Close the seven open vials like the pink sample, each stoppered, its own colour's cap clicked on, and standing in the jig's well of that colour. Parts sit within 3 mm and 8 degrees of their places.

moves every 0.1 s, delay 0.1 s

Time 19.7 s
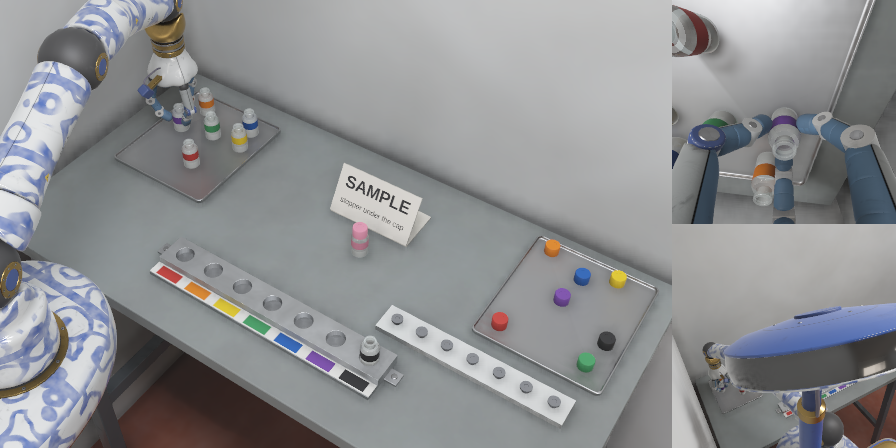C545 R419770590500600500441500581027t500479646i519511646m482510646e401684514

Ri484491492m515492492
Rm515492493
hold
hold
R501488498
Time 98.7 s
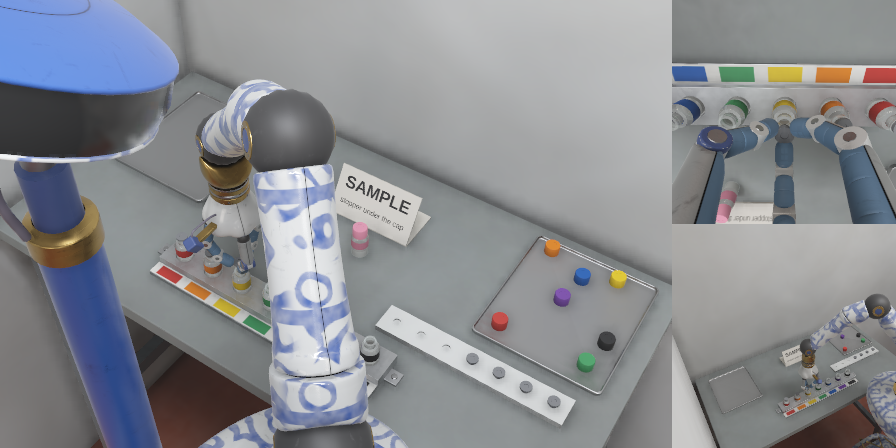C545 R457758485500600499456501590014t500486646i513507645m487508645e484645427

hold
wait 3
R501500499
hold
hold
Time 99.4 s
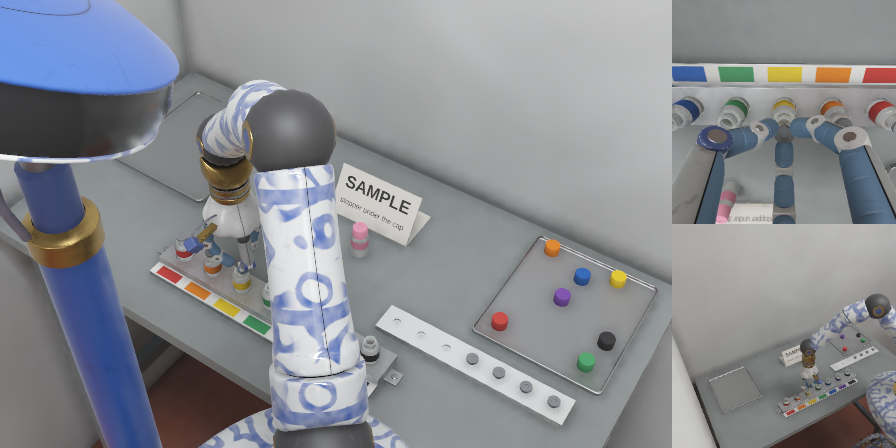C545 R457758485500600500456500590014t500486646i513507645m487508645e484645427

hold
R500502500
R500504500
R500504500
R500503500
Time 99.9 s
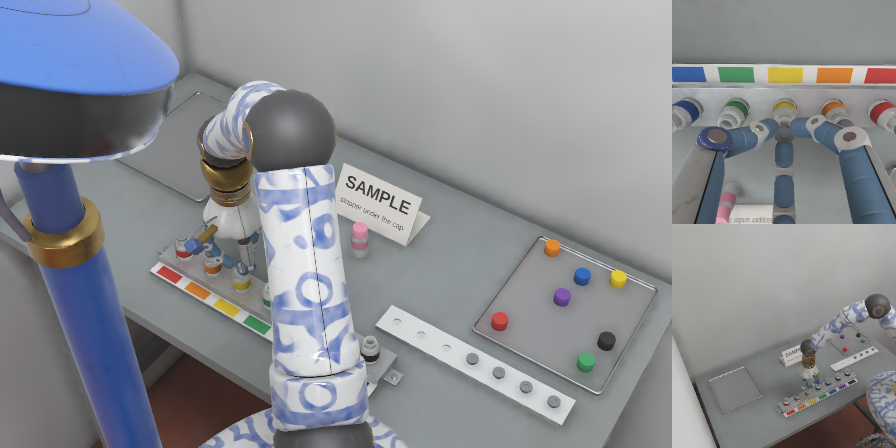C545 R458759485500600500456500590014t500486646i513507645m487508645e484645428

R501503500i491496496m508494496
R501503500
hold
hold
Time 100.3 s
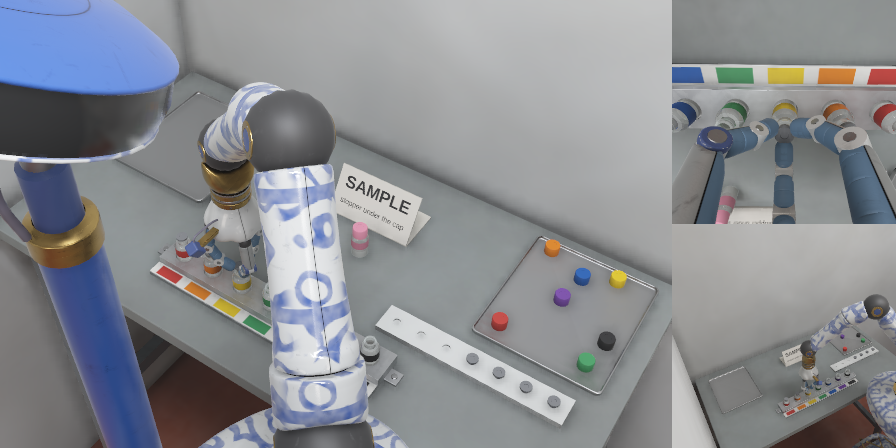C545 R458761485500600500456500590014t500486646i513508645m487507646e484646428

hold
hold
R500502500t500504498i496498498m505497498
R500504500t500501500i499500500m501500500
Rt500499500i501500500m499500500
